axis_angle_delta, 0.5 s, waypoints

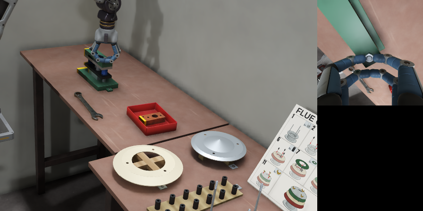R 832 42 978, 0 1 -100, 86 -52 0, 13, tips 18 -15 130, 18 13 131, -18 5 127, -18 -6 127. Camera 25 -1435 1650, 54 71 -45, 83 -55 10

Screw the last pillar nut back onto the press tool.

position: -0.6 0.7 -0.1; rotation: -0.02 0.00 -1.00 23.3; gripper: 0.0; thumb: 0.1 1.2 -0.7; index: -0.1 -2.3 -1.5; middle: 0.0 -1.3 -0.9; ring: 0.0 1.3 -0.8
